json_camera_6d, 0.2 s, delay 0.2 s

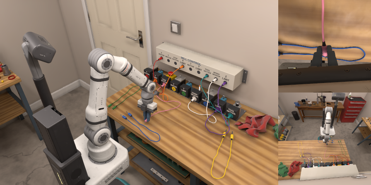R 47 159 1579, -1 88 47, 80 29 -53, 11. Base. Camera 1110, -9 -80 -59
{"arm": {"position": [0.047, 0.159, 1.579], "rotation": [0.604, -0.369, 0.706, 0.797, 0.293, -0.529], "gripper": 0.011}, "base": [0.000, 0.000, 0.000]}

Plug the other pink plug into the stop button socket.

{"arm": {"position": [0.063, 0.088, 1.580], "rotation": [0.279, -0.436, 0.856, 0.960, 0.087, -0.268], "gripper": 0.000}, "base": [0.000, 0.000, 0.000]}
